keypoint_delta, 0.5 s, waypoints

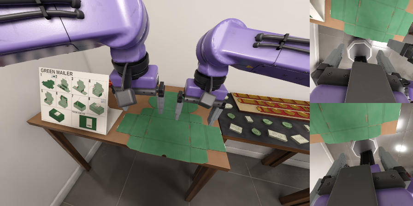R 124 264 251, -5 100 1, 98 5 -18, 94. L -35 213 247, 8 98 19, 98 -4 -17, 94. Base. Camera 495, 0 63 78, 100 0 0

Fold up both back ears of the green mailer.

R498500500500500499500500501 L498500500500500500500500500 B500500480
